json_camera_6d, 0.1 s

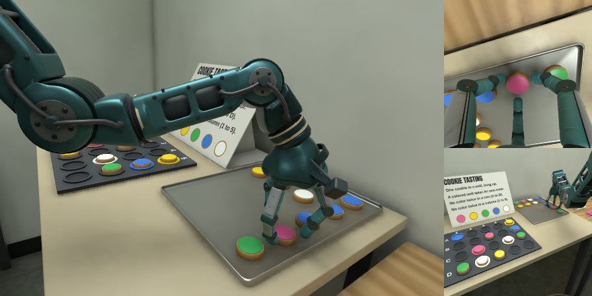R 106 134 448, -6 94 33, -98 -12 16, 53, tips 0 -34 152, 30 17 152, -30 17 152. Base. Camera 296, 5 -94 -33
{"arm": {"position": [0.106, 0.134, 0.448], "rotation": [-0.189, 0.313, -0.931, -0.980, -0.120, 0.159], "gripper": 0.053, "thumb": [0.000, -0.034, 0.152], "index": [0.030, 0.017, 0.152], "middle": [-0.030, 0.017, 0.152]}, "base": [0.000, 0.000, 0.000]}

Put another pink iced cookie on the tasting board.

{"arm": {"position": [0.106, 0.141, 0.450], "rotation": [-0.189, 0.313, -0.931, -0.980, -0.118, 0.159], "gripper": 0.045, "thumb": [0.000, -0.029, 0.152], "index": [0.026, 0.015, 0.152], "middle": [-0.026, 0.015, 0.152]}, "base": [0.000, 0.000, 0.000]}
